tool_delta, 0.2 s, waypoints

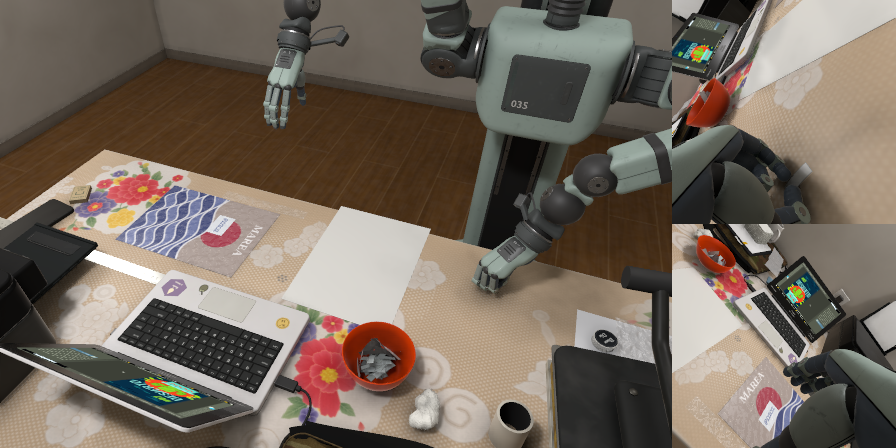R -93 470 873, 0 100 0, -39 0 -92, 81, tips 13 -10 103, 18 89 104, 3 90 105, -11 90 102. L 283 698 611, 0 100 0, 92 0 39, 2, tips 15 -28 90, 15 -48 91, 6 -37 59, -8 -34 52. Camera 696, -1 66 75, 100 1 0

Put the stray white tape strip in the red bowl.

R500500500500500500500 L500500498500500500498t500493496i501507496m500500497r500500499
